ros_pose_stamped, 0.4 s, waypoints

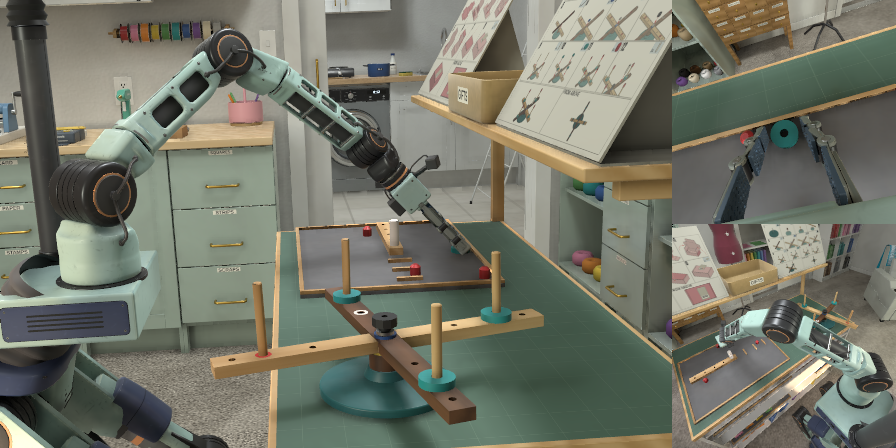R 708 303 778, 67 -2 -74, -3 -100 0, 52. Base. Camera 336 -1324 1204, 7 97 -22, 100 -8 -4
pose: {position: {x: 0.7084, y: 0.3029, z: 0.7777}, orientation: {x: 0.933, y: -0.016, z: 0.360, w: 0.004}}
gripper: {position: 0.0520}
base: {forward: 0.0000, left: 0.0000, turn_left: 0.000}

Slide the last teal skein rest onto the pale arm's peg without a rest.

pose: {position: {x: 0.7084, y: 0.3029, z: 0.7775}, orientation: {x: 0.933, y: -0.016, z: 0.360, w: 0.004}}
gripper: {position: 0.0291}
base: {forward: 0.0000, left: -0.0001, turn_left: 0.000}
